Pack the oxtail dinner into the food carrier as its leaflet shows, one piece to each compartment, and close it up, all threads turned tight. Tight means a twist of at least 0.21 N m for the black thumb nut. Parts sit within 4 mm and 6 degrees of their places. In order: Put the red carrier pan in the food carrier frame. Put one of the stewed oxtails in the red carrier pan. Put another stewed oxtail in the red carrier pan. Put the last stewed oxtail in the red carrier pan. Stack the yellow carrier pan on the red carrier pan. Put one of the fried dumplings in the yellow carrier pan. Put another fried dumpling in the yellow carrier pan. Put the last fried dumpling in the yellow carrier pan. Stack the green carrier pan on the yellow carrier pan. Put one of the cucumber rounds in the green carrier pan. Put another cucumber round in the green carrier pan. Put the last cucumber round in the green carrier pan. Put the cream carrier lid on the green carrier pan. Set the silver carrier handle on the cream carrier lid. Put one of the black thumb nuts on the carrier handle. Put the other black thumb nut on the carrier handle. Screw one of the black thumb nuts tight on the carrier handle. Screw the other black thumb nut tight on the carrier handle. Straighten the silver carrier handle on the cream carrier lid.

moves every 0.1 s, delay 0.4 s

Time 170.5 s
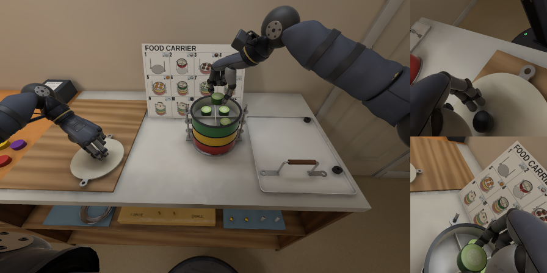C547 R511577358485598485431500572021t516521624i516568625m507545563r490543556l478542551e596549297 L407622339500600500409500541043t515482624i524424625m506424625r490460566l479461560e373572277 E512548

R501500500
hold
Lt500496500i500504500m500504500
Lt500488500i500512500m500512500
Li500512500
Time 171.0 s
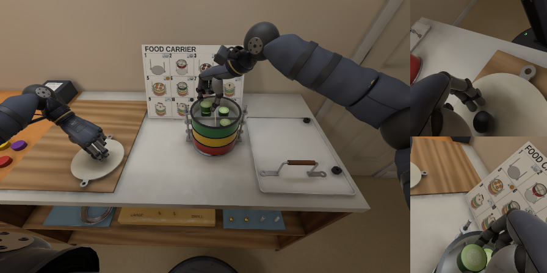C547 R505583357484598485430500572021t516521624i516568625m507545563r490543556l478542551e591552299 L407623339500600499409500541043t515482624i524424625m506424625r490460566l479461560e373572277 E512548

Lt500489500i500511500m500511500
Lt500500499i500500499m500499499r500500499l500500499
Lt501492497i499502498m500502498r500500497l500500498
Lt502484494i499506497m500505496l501500497
Lt502482494i499508498m500507497r500500497
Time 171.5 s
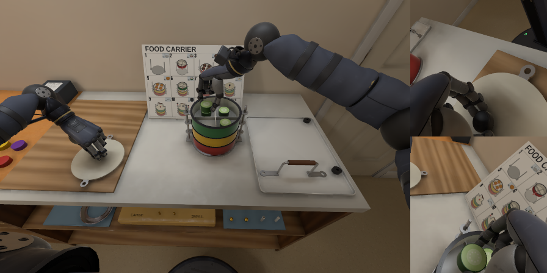C547 R505583357484598485430500572021t516521624i516568625m507545563r490543556l478542551e592552299 L407623339500600500409500541024t515473625i524434626m506434625r490460566l479461560e373572277 E512548

Lt501482495i499510498m500509497r500500497l501499497
Lr500500497
Li498510497r500500497l501500498
Lr500500497l500500498
hold
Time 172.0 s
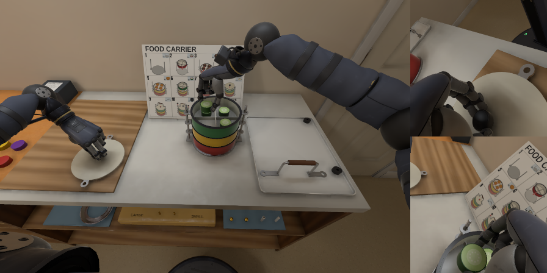C547 R505583357484598485430500572021t516521624i516568625m507545563r490543556l478542551e592552299 L407623339500600499409500541022t516471623i524434625m506434624r490460563l479461557e373572277 E512548

R500502500 Lr500499497l500500498
R499514501
R499528501 Lm499508497l500499498
R500535501
R500536501 Lr500499499
